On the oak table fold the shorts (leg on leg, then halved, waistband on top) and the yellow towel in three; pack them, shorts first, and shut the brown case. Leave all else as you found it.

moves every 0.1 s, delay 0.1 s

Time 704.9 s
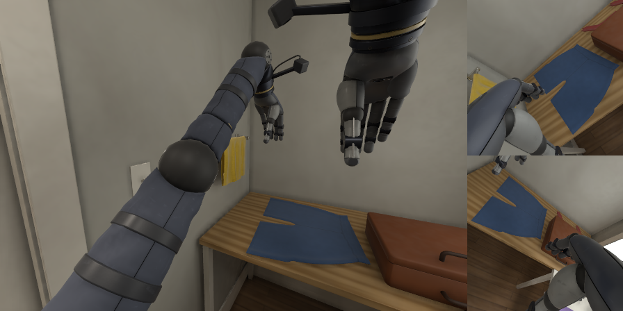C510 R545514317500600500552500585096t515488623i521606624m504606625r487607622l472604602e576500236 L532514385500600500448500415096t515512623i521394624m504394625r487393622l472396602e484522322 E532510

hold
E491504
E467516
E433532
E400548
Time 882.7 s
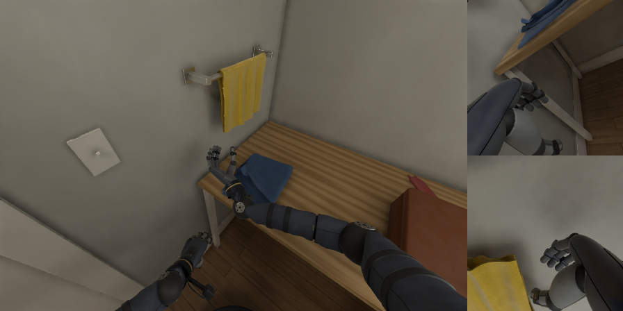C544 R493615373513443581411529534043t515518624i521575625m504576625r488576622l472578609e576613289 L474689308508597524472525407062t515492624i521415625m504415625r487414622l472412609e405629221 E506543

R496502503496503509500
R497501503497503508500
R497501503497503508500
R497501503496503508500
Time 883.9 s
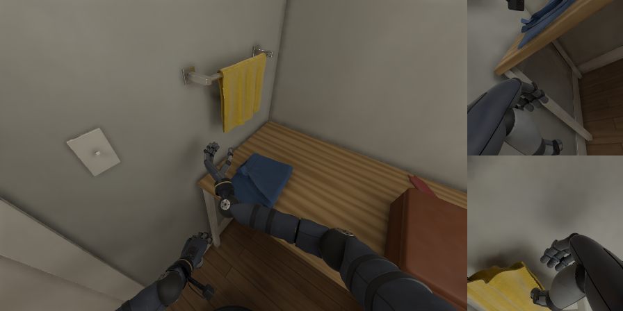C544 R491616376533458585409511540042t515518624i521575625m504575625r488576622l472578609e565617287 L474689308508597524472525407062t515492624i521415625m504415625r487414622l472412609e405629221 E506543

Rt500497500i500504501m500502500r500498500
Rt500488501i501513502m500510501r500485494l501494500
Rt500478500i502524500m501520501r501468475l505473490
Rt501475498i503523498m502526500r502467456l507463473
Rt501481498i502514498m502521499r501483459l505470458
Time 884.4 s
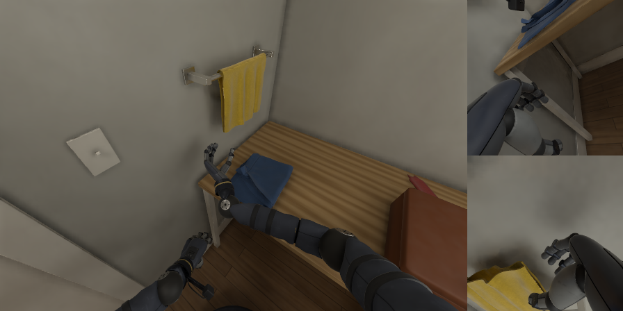C544 R491616376533458585409511540076t514502625i522595627m505590627r489550605l476558604e566617287 L474689308508597524472525407062t515492624i521415625m504415625r487414622l472412609e405629221 E506543

Ri501507498r500497474l502488465
Rr500500488l500499479
Rr501500495
Rt500502501i500502500m500498500l500501497
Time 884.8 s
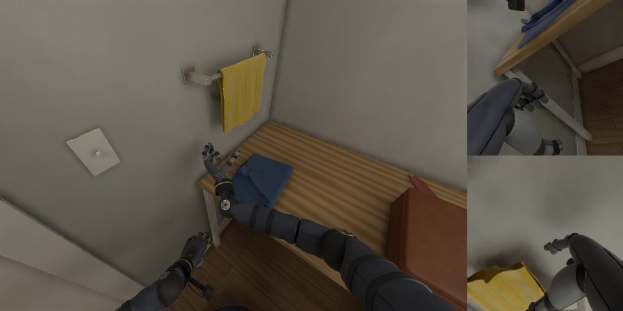C544 R491616376533458585409511540096t515488623i524602625m506606625r489540568l478538562e566617287 L474689308508597524472525407062t515492624i521415625m504415625r487414622l472412609e405629221 E506543

R501500501r500500499
R501501503501500500500t500504501i500498500m500496500r500500499
R500503506502500499500t500506501i500495500m500495500
R500504507t500509501i500494501m500492500
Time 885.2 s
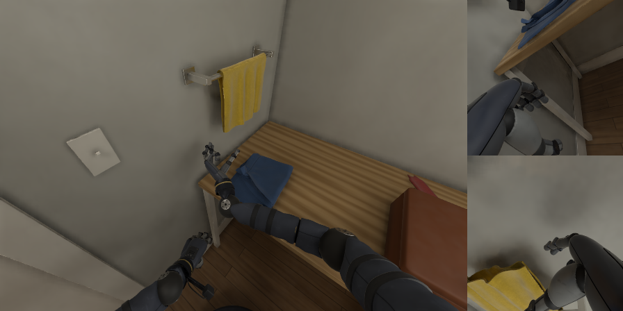C544 R491617377532457584409510540096t515490624i523602625m506603625r490540567l478539560e565617287 L474689308508597524472525407062t515492624i521415625m504415625r487414622l472412609e405629221 E506543

R500505509502500498500t500510501i500495500m500490500
R501504510502500498500t500509500i500491500
R501504511502500498500i500489500m500488500
R502504511502500498500t500504499i500489500m500488500
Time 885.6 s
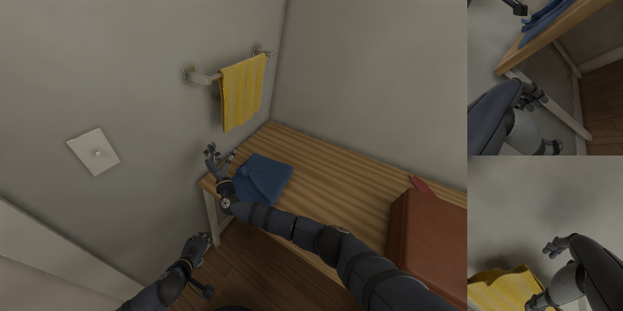C544 R491619381531454583409512541074t515503625i523592626m506592625r490540566l478539560e562615289 L474689308508597524472525407062t515492624i521415625m504415625r487414622l472412609e405629221 E506543

R502503511503499498500t500509500i500489500m500488500
R503502510t500511500i500489500m500488500
R503502510502500499500t500509500i500490500m500495500
R504501510502500498500t500509500i500495500m500495500
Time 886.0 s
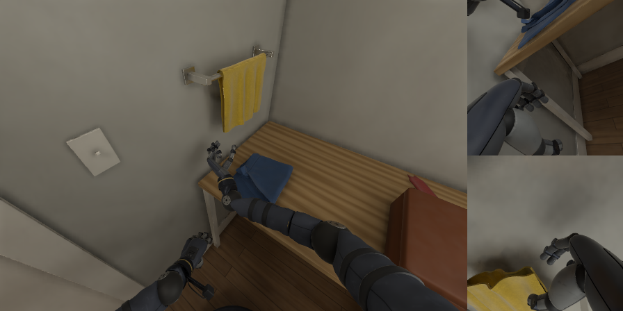C544 R492620385530450582409512541049t515513625i523577626m506576626r490540566l478539560e560614290 L474689308508597524472525407062t515492624i521415625m504415625r487414622l472412609e405629221 E506543

R504500510502500498500t500503499i500497499m500496499r500500499l501500499
R504500510t501517497i499490498m500489497r500500497l501500498
R504500510501500499500t500501500i500499500m500499500r499500500l501500500
R505500510501500499500t500512498i500495499m500496499r500500499l500500499
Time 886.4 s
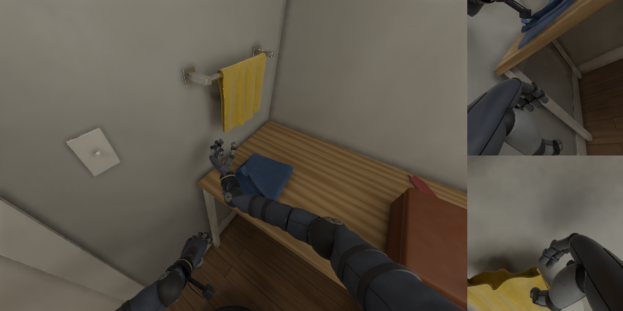C544 R494620390529448580410513541029t516525623i523568624m506568624r490540565l479539559e558612292 L474689308508597524472525407062t515492624i521415625m504415625r487414622l472412609e405629221 E506543

R505499510501500499500t499495501i501505501m500505502r500500501l500500501
R505499510501500499500
R505498510502500499500m500504501
R505498510
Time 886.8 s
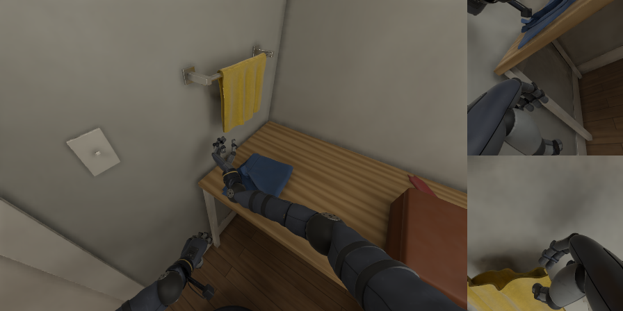C544 R496620394528446579410514541036t515522624i524572625m506573626r490540566l479539560e557609294 L474689308508597524472525407062t515492624i521415625m504415625r487414622l472412609e405629221 E506543

R505497509501500499500
R506498508
R504498505501500499500
R502499503
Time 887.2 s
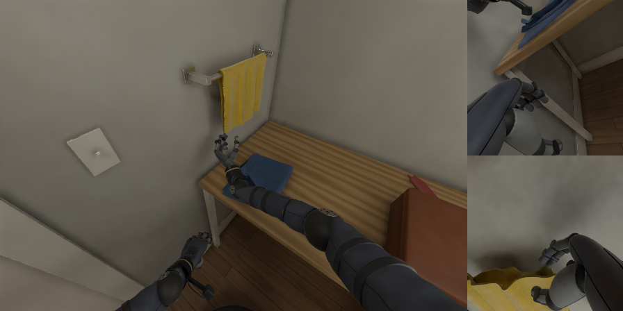C544 R498618398527444578410514542037t515521624i524573625m506573625r490540566l479539560e556608295 L474689308508597524472525407062t515492624i521415625m504415625r487414622l472412609e405629221 E506543

hold
hold
R500500500
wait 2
R500499500
R500498500
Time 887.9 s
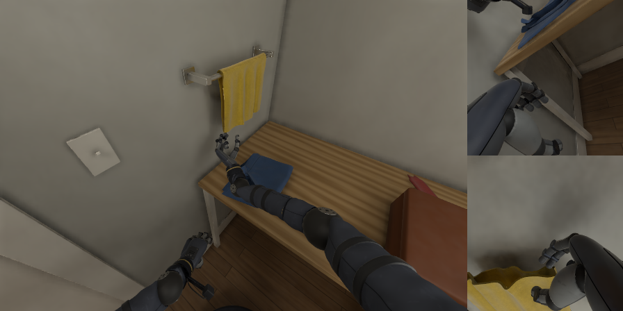C544 R498618398527443578410514542038t515521624i524573625m506573625r490540566l479539560e555607295 L474689308508597524472525407062t515492624i521415625m504415625r487414622l472412609e405629221 E506543

R501497500
R501495500
R501494500
R501494500
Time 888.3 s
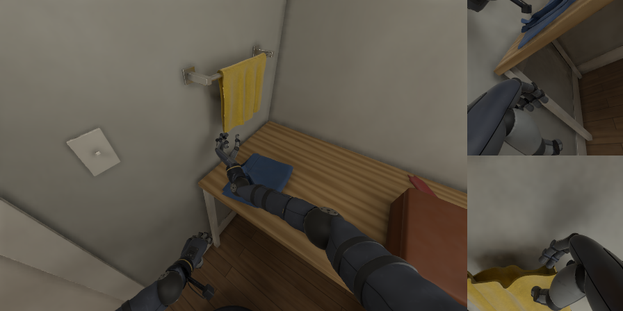C544 R498617398527443578410514542038t515521624i524573625m506573625r490540566l479539560e557607296 L474689308508597524472525407062t515492624i521415625m504415625r487414622l472412609e405629221 E506543

R500493501
R500493501
R500493500
R501493500
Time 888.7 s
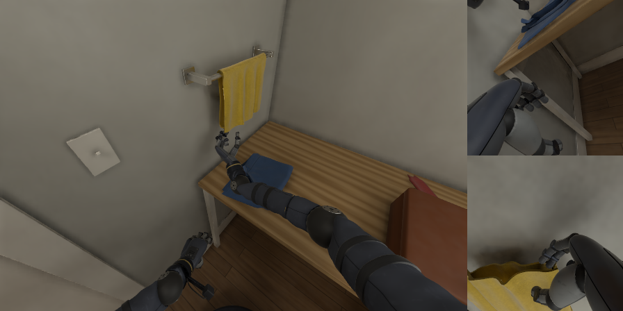C544 R499614398527443578410514542038t515521624i524573625m506573625r490540566l479539560e558607296 L474689308508597524472525407062t515492624i521415625m504415625r487414622l472412609e405629221 E506543

R501493501
R501494501
R501493500
R501493500
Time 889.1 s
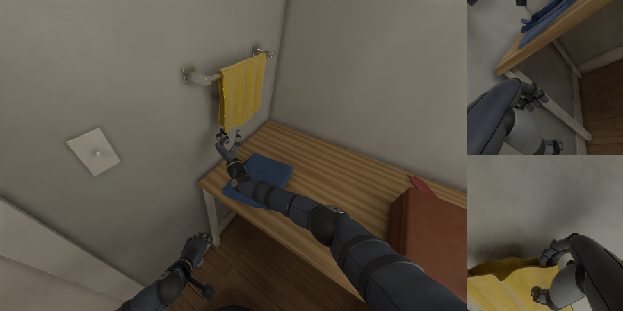C544 R499611399527443578410514542038t515521624i524573625m506573625r490540566l479539560e560606296 L474689308508597524472525407062t515492624i521415625m504415625r487414622l472412609e405629221 E506543

R501493500
R501494500
R501494501
R501493501
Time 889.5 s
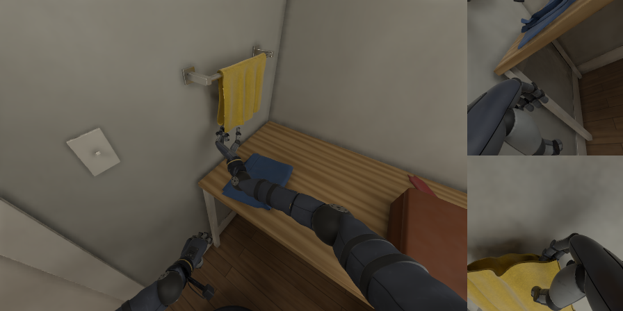C544 R499609399527443578410514542038t515521624i524573625m506573625r490540566l479539560e561605297 L474689308508597524472525407062t515492624i521415625m504415625r487414622l472412609e405629221 E506543

R501494500
R501495500
R501497500
R501497500
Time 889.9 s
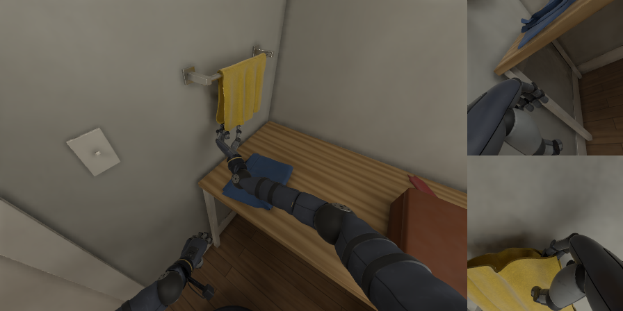C544 R500606399527443578410514542038t515521624i524573625m506573625r490540566l479539560e562605297 L474689308508597524472525407062t515492624i521415625m504415625r487414622l472412609e405629221 E506543

hold
hold
hold
hold
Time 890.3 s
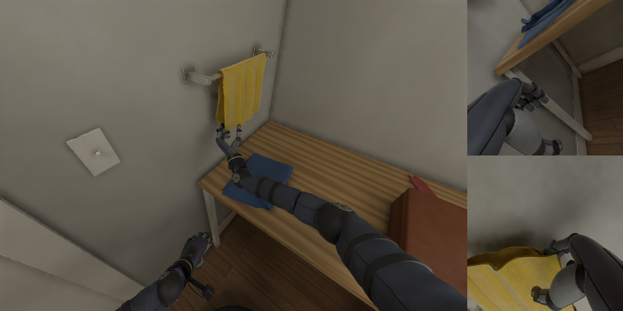C544 R500606399527443578410514542038t515521624i524573625m506573625r490540566l479539560e563605297 L474689308508597524472525407062t515492624i521415625m504415625r487414622l472412609e405629221 E506543

hold
R500500499
R501500498
R504501497
R505500497e508499501
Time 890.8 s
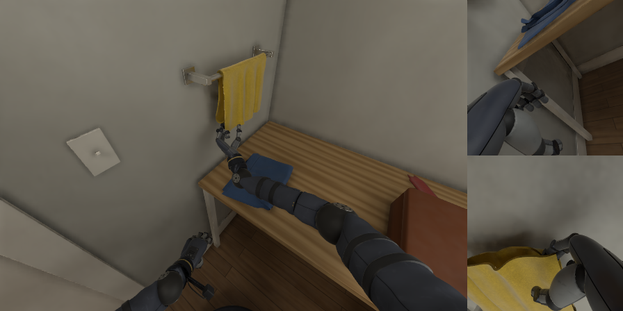C544 R500606399527443578410514542038t515521624i524573625m506573625r490540566l479539560e564605297 L474689308508597524472525407062t515492624i521415625m504415625r487414622l472412609e405629221 E506543

R506500496e509499500
R507500495
R507500494
R508501494
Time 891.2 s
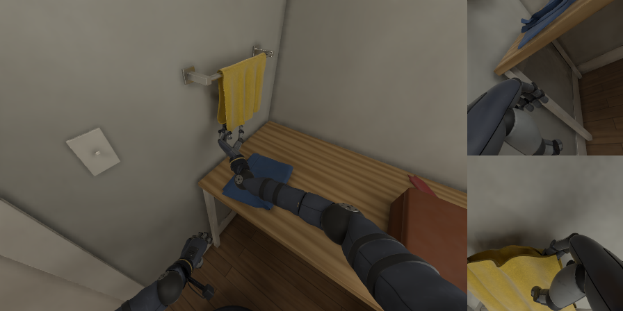C544 R503606397527443578410514542038t515521624i524573625m506573625r490540566l479539560e568605296 L474689308508597524472525407062t515492624i521415625m504415625r487414622l472412609e405629221 E506543

R507501494
R507501495
R507500495
R507500495
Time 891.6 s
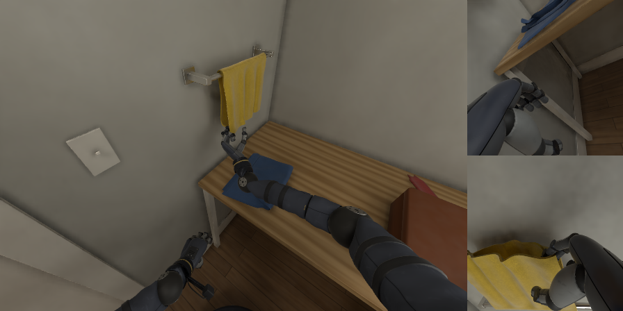C544 R506606394527443578410514542038t515521624i524573625m506573625r490540566l479539560e572606295 L474689308508597524472525407062t515492624i521415625m504415625r487414622l472412609e405629221 E506543

R507500495
R505500496
R504500497
R502500498
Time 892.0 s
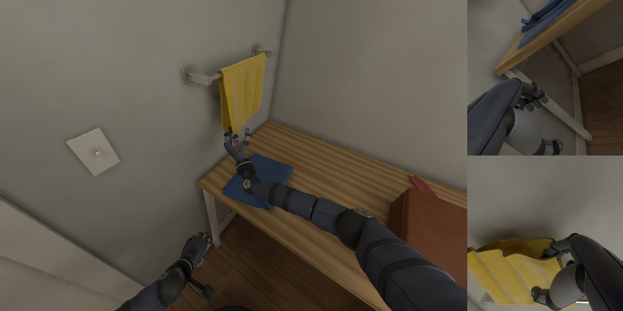C544 R508606393527443578410514542038t515521624i524573625m506573625r490540566l479539560e575607294 L474689308508597524472525407062t515492624i521415625m504415625r487414622l472412609e405629221 E506543

hold
hold
hold
R500500500
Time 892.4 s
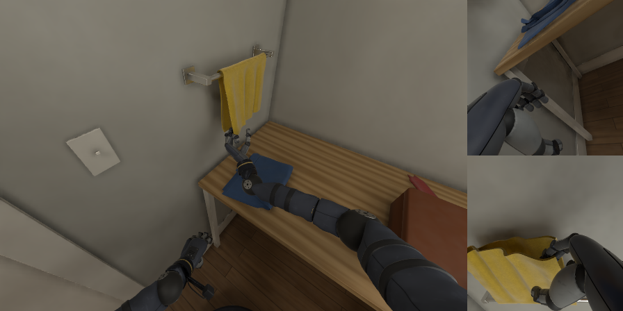C544 R509606392527443578410514542038t515521624i524573625m506573625r490540566l479539560e575607294 L474689308508597524472525407062t515492624i521415625m504415625r487414622l472412609e405629221 E506543

hold
hold
Rt500501500i500499500m500499500
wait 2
R500499501t501507499i500497499m500497499l500500499
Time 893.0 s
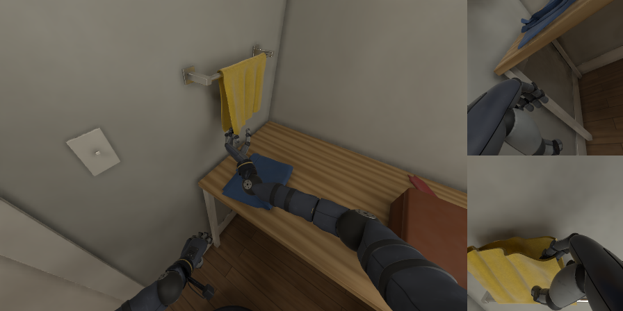C544 R509606392527443578410514542036t515521624i524572625m506572625r490540566l479539560e575607294 L474689308508597524472525407062t515492624i521415625m504415625r487414622l472412609e405629221 E506543

R499499501t500504500i500496500m500496500l501500500
R499498501t500502500i500498500m500498500l501500500
R499498501t500510498i499495499m500495499r500500499l500500499
R499498501t500503500i500497500m500496500r500500501l499500500
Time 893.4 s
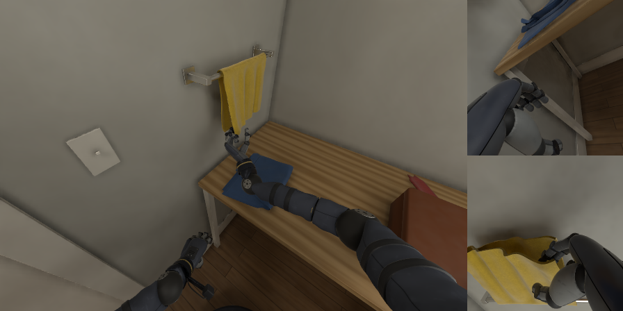C544 R508606393527443578410514542026t515527624i524568625m506568625r490540566l479539559e575607294 L474689308508597524472525407062t515492624i521415625m504415625r487414622l472412609e405629221 E506543

R499499501t500502500i500497500m500496500
R499499501t500500501i500498501m500497501r500500501l500500501
R499498502t500502500i500496500m500496500
Rt500503500i500496500m500495500l501500500
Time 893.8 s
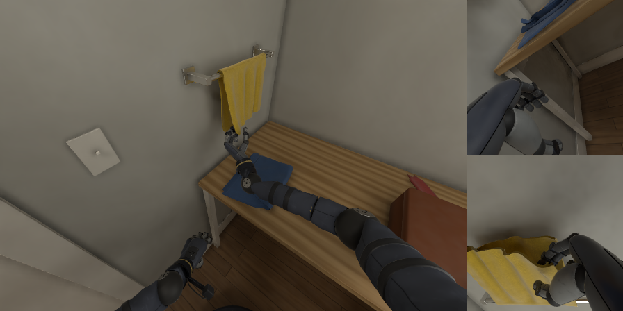C544 R508605393527443578410514542018t515531624i523564625m506563625r490540566l478539560e574606294 L474689308508597524472525407062t515492624i521415625m504415625r487414622l472412609e405629221 E506543

R499498501t500503500i500495500m500495500
Rt500503500i500496500m500495500
R499499501t500503500i500495500m500495500
R500499501t500503500i500495500m500495500
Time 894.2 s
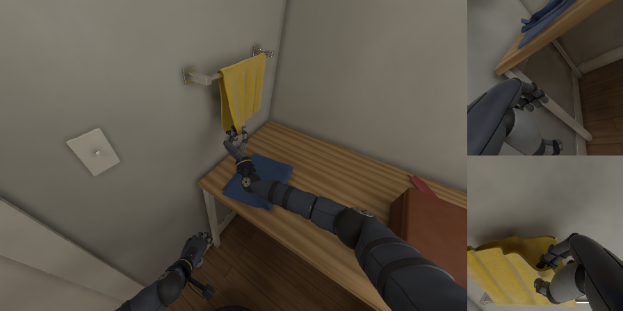C544 R507605394527443578410514542009t515534624i524558625m506557625r490540566l479539560e574606295 L474689308508597524472525407062t515492624i521415625m504415625r487414622l472412609e405629221 E506543

Rt500503500i500495500m500495500
Rt499503500i500495500m500495500
Rt499503500i500495500m500495500
Rt500504501i500494500m500495500
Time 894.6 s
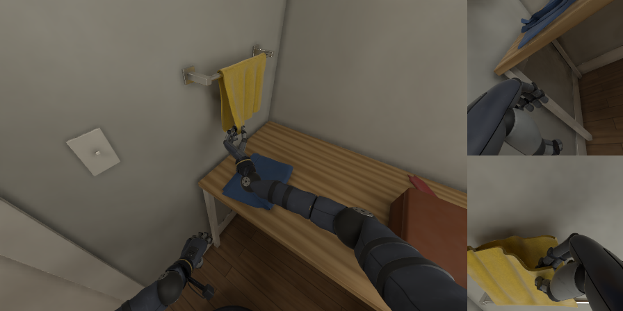C544 R507604394527443578410514542001t515536624i524553626m506551626r490540566l479539560e574606295 L474689308508597524472525407062t515492624i521415625m504415625r487414622l472412609e405629221 E506543

Rt500505500i500494499m500495499
Rt500507500
Rt501514496i498494498m499493496r500500499
Rt503530487i495486494m498485491r500500497l500500498
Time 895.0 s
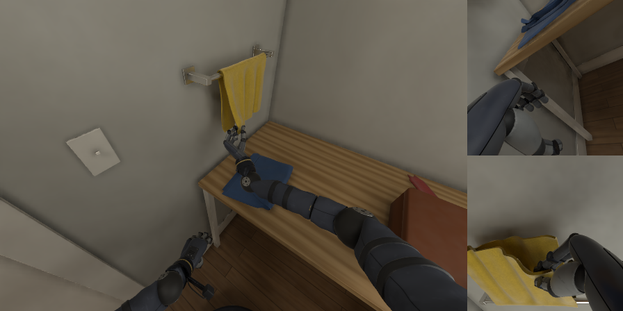C544 R508604394527443578410514542000t515537626i525550626m507551627r490540566l479539560e574606295 L474689308508597524472525407062t515492624i521415625m504415625r487414622l472412609e405629221 E506543

Rt506544475i492479489m496477485
Rt507547472i491478489m497475484r500500497l501500497
Rt507545472i490480489m497476484r500500497
Rr500500497l501501497
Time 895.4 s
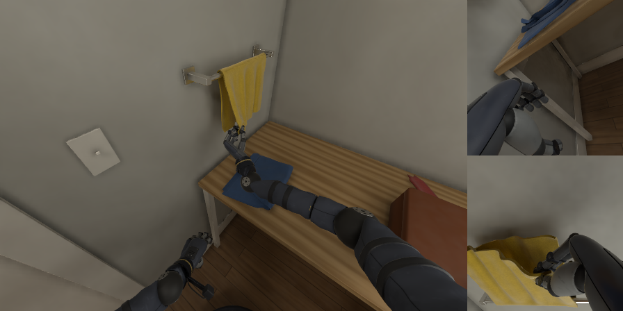C544 R508604394527443578410514542000t514539625i524548625m506550626r490540563l479539556e574606295 L474689308508597524472525407062t515492624i521415625m504415625r487414622l472412609e405629221 E506543

Rt507545472i491479488r500500497
Rr500500497l500500498
Rr500501497l500500498
Ri491479489l500500498
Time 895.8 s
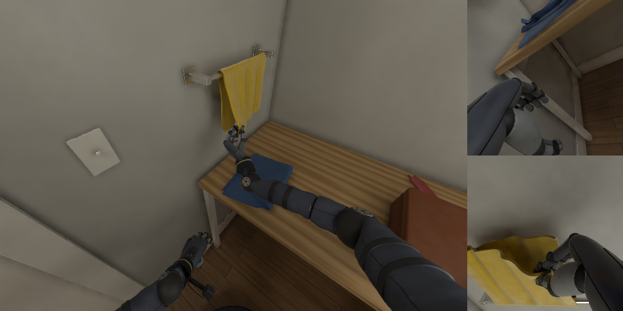C544 R508604394527443578410514542000t514539625i525548625m506550626r490540559l479540553e574606295 L474689308508597524472525407062t515492624i521415625m504415625r487414622l472412609e405629221 E506543

Rr500501498l500501498
hold
Rr499501499l500501499
Rl500501499
R501499499r500501499
R503498497499500502500r500501499
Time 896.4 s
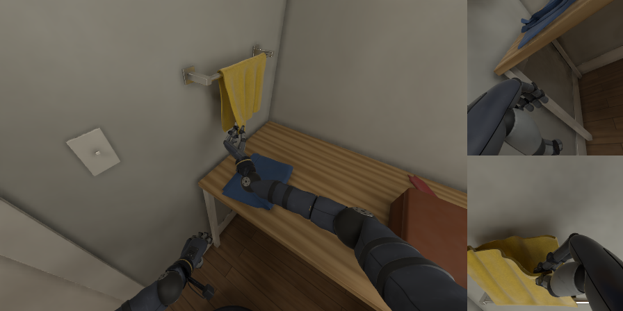C544 R508604394527443578410514542000t514539625i524548625m506550626r490542557l478541551e574606295 L474689308508597524472525407062t515492624i521415625m504415625r487414622l472412609e405629221 E506543

R508495494498500504500r500502499
R514491489498500505500
R519489486497500507500
R522487484496500508500
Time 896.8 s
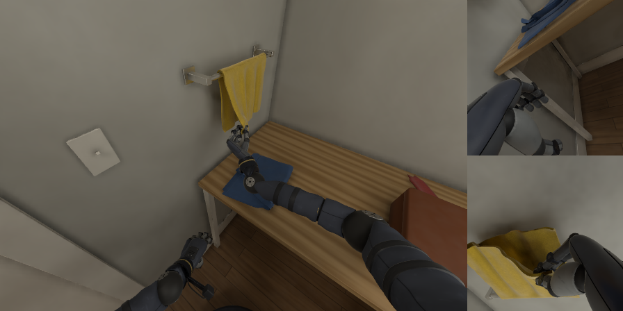C544 R513601390531448580409509541000t514539625i524548625m506550626r490543556l478542551e581607292 L474689308508597524472525407062t515492624i521415625m504415625r487414622l472412609e405629221 E506543

R523486483496500509500e527499490
R522485483496500510500
R519486485496500509500
R517486487496500509500
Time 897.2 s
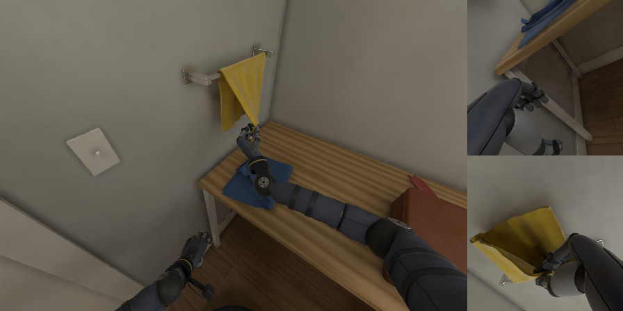C544 R522596383537459583409500541000t514539625i524548625m506550626r490543556l478542551e592607287 L474688308508597524472525407062t515492624i521415625m504415625r487414622l472412609e405629221 E506543

R515485489496500509500
R513485490496500510500
R511485492496500510500
R510486493496500509500
